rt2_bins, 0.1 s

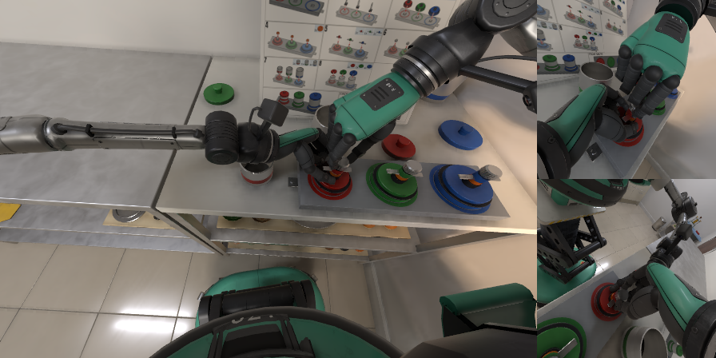R 351 -178 94, -1 0 -100, -23 97 0, 11, tips 18 29 124, 19 63 126, 7 45 62, -10 43 56, -22 42 51. L 353 -175 55, -52 -67 -53, -78 62 -2, 15, tips 19 -25 124, 17 -67 124, 6 -44 73, -10 -40 64, -22 -39 58. Base. Camera 180 -11 354, 49 -10 -87, -14 -99 4

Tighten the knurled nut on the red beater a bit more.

0 128 128 128 128 128 128 255 121 122 131 127 130 129 128 128 128 128 128 128 128 128 128 128 128 128 128 128 128 204 128 128 128 128 128 128 128 128 128 128 128 128 128 128 128 128 128 128
